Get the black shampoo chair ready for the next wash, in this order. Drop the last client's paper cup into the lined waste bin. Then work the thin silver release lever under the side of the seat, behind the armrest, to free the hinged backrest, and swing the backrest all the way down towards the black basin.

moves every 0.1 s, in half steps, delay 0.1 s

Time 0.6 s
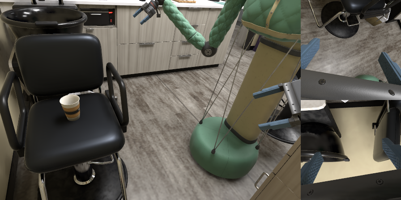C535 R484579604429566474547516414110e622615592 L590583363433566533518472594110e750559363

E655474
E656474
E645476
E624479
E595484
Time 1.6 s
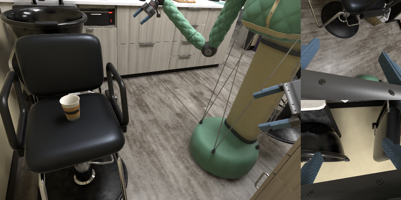C535 R484579604429566474547516414110e622615592 L590583363433566533518472594110e750559363

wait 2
E499500
E487501
E463504
E431508
E398512
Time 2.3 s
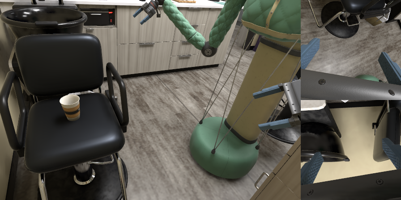C535 R484579604429566474547516414110e622615592 L590583363433566533518472594110e750559363

E370516
E351518
E341519
E342519
E354517
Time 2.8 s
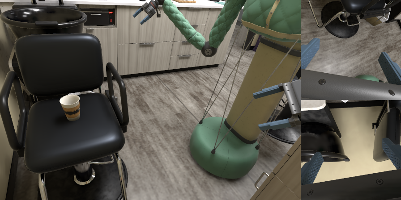C535 R484579604429566474547516414110e622615592 L590583363433566533518472594110e750559363

E376515
E407511
E442507
hold
hold
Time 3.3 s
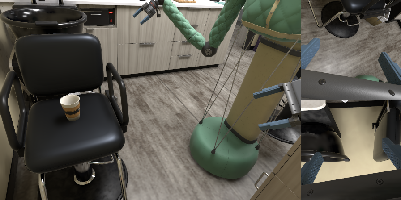C535 R484579604429566474547516414110e622615592 L590583363433566533518472594110e750559363

hold
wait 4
R502500502 L502498502
Re503494497 Le496498501
Re505486495 Le495492503
Re509480494 Le495488505
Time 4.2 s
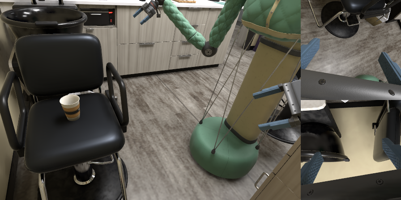C535 R484579604429566474547516413110e623614591 L590583363433566533518472594110e750559363

R502502502e512478492 Le495486505
Re512474490 Le494482507
Re515468489 Le494480509
Re517466489 Le494478511
Re517464489 L502500502e494476511
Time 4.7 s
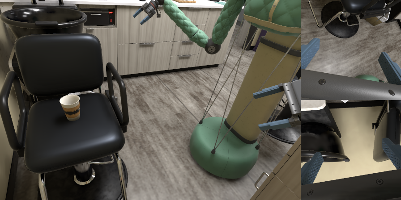C535 R484579604429566474547516413110e627608590 L590583363433566533518472594110e751555365

Re517460489 Le494474511
Re517460489 Le494474511
Re517460489 Le494474511
Re515460489 Le492476510
Re512458490 Le491474512
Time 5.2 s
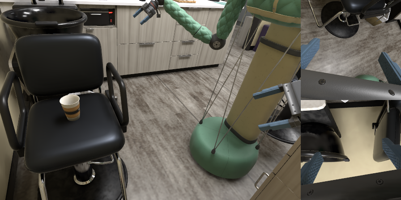C535 R484579604429566474547516414110e632598587 L590583363433566533518472594110e750548369

Re512458490 Le491474512
Re512458490 Le492474510
Re510462492 L500496502e492476510
Re508466493 Le492480509
Re506472493 L501494504e492484509
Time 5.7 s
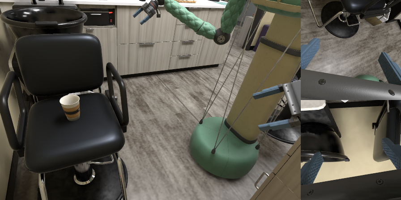C535 R484579604429566474548516414110e636588585 L589583363433566533518472594110e749541372

Re503478495 L502494502e493486505
R501496504 Le493490503
hold
hold
hold
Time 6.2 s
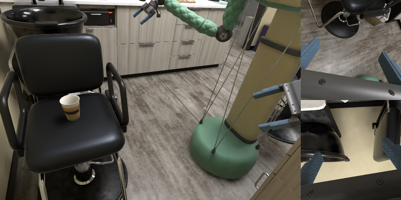C535 R484579604429566474547516414110e637582584 L590583363433566533518472594110e749537373

hold
hold
R498496473506494501500 L490486518
R496494440514490503500 L478476534
R494494413521484507500 L470470547
R493492400525480507500 L467468548500498500500
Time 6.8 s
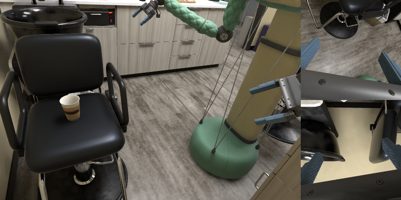C535 R484579596430566475551523417110e638583583 L586580367433566533518472594110e747538373

R491494398527476506500e497498493 L465466550
R489492408529476506500e491496502 L463464547
R487492416529476508500e487498505 L461464547
R488492414527476508500e481500502 L459464547498498500500
R487494417527476506500e474500505 L460464543
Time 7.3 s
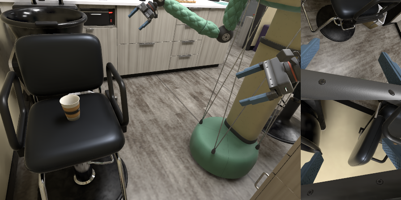C535 R481577571430568478564546438110e638582581 L576573379433567532517472594110e740542373

R486494421527476506500e470498506 L459464540500498500500
R487494426528476504500e465496509 L457464540
R487494428528476504500e463496509 L455464538500498500500
R485492427527476506500e457494509 L455462538
R484492429527474506500 L454462535
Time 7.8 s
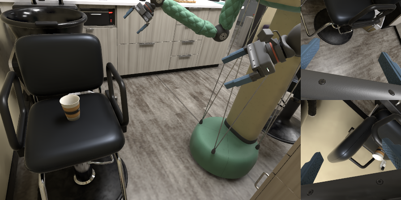C535 R477576550432571481572561467110e631582583 L565564389432567531515472595110e728548373

R484494431526474503500 L452462533
R484494431526474503500 L451462530500498500500
R484494433528476504500 L451464528e428524509
R483492435528476504500 L452464525
R481492435526474503500 L454466523
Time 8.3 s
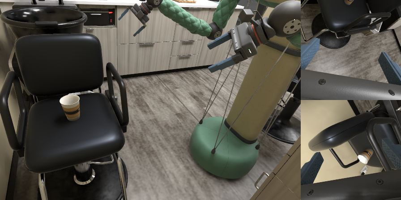C535 R472575531433572484573568500110e619580585 L552556396432567530514472595110e712553374

R481492435526474503500e434484504 L462470516
R481494437526474503500 L479480512
R479492436526472503500
R479494434526472502500
R479492436526474502500
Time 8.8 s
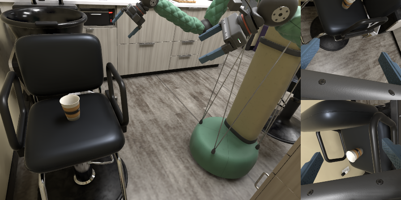C535 R466574514434574486567566534110e604576586 L545551399432567530514472595110e702555375

R479494436526474501500
R475492433526472501500e426474482
R475494435524472501500e425470480
R473492437524474501500e426470474
R473492435524474501500e429468469
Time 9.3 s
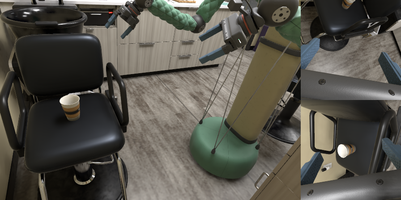C535 R460574496436576489555555563110e587571582 L545551399432567530514472595110e702555375

R471492433526472501500
R471492433526472501500 L502496502
R472492431524472501500
R468492430525472499500
R466492429525472499500
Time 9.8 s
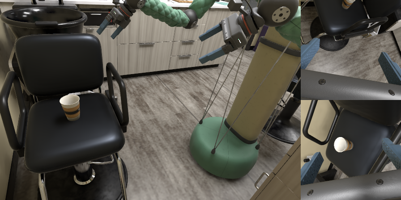C535 R452572478438578492536538585110e570562574 L545551399432567530514472595110e702555375

R462490427524470501500
R463490425522470501500e433448439
R458490419523472499500e431442428
R456490419523472499500e437438419
R453490414523472499500e442432408
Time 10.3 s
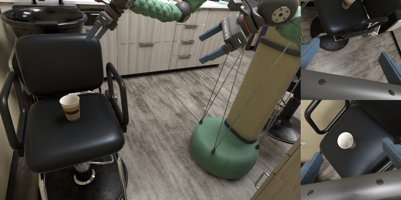C535 R441571457440580494512517598110e554551560 L545551399432567530514472595110e702555375

R452490416523474499500e447428405
R457490423518478500500
R465490442512482501500
R482492472506490499500
hold
